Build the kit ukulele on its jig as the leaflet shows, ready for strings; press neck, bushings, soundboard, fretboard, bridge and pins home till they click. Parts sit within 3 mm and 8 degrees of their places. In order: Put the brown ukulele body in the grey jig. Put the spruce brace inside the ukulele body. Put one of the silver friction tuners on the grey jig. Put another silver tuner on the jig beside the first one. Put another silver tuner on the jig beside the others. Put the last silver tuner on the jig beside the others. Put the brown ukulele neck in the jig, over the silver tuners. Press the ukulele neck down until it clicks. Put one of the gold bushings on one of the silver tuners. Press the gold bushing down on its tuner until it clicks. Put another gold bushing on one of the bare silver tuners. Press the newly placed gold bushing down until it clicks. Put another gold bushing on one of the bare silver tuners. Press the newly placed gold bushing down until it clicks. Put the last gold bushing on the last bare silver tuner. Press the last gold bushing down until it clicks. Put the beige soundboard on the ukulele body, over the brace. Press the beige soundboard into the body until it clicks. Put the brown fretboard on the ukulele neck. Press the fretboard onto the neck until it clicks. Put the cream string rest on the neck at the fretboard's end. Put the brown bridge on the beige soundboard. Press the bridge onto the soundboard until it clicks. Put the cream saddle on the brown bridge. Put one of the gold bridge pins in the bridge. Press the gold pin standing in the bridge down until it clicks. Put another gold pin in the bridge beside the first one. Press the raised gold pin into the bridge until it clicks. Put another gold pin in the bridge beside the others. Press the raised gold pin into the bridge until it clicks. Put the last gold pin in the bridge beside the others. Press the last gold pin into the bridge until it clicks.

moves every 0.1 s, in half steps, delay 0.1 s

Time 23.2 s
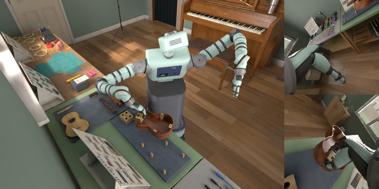C541 R483717451500600500592500462034t513516604i520563605m505562606e415694510 L636699477500600500526500596081t513510603i518411604m503410605e660647570

R530494451496522498500
R536494440494528499500
R540494432492532499500
R543494431492534497500
R540496432492534497500t502524493
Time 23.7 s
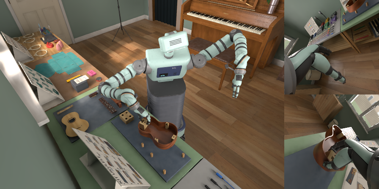C541 R491717436500600497582499442033t513516604i520562605m506562605e424697499 L636699477501600500526500596081t513510603i518411604m503410605e660647570

R538500438492530499500
R530506453494524499500
R520510468494516497500
R508506485494508497500
R500500498496504500500
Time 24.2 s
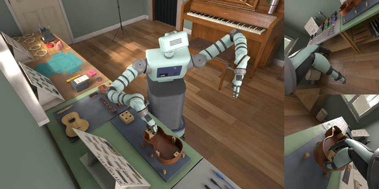C541 R501719421499600494565496424033t513517604i520563605m506562605e434699489 L637699477500600500526500596081t513510603i518411604m503410605e660647571

R500496502
hold
hold
hold
R498512502
